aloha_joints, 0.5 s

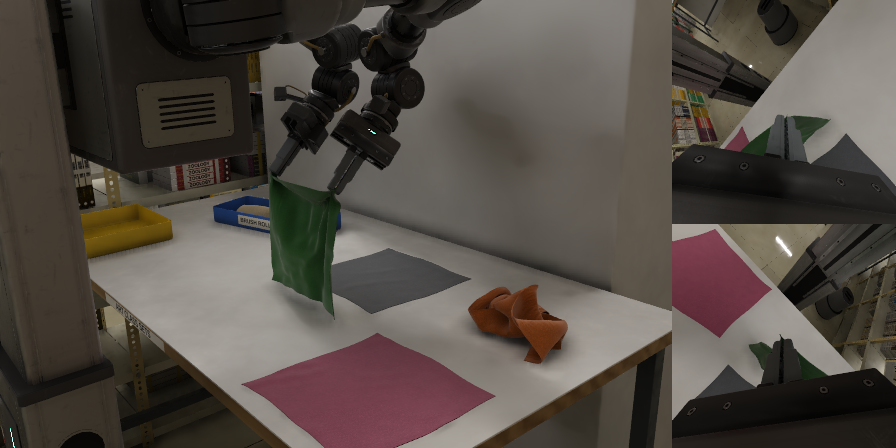R joints 97 -4 -118 81 -69 55 114, 380 -18 249, -70 -1 -72, -61 53 59, 2. L joints 101 14 -126 94 -72 51 97, 388 182 249, -70 4 -72, 65 46 -60, 2. Torso joints 859. Base. Camera -288 -893 514, 58 76 -29, 79 -61 -4
[1.761, 0.252, -2.203, 1.638, -1.255, 0.881, 1.689, 0.02, 1.686, -0.063, -2.059, 1.417, -1.202, 0.953, 1.991, 0.02, 0.859, 0.000, 0.000, 0.000]

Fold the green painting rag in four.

[1.751, 0.124, -2.382, 1.454, -1.280, 1.154, 1.759, 0.00, 1.682, -0.175, -2.257, 1.202, -1.228, 1.274, 2.003, 0.00, 0.858, 0.000, 0.000, 0.000]
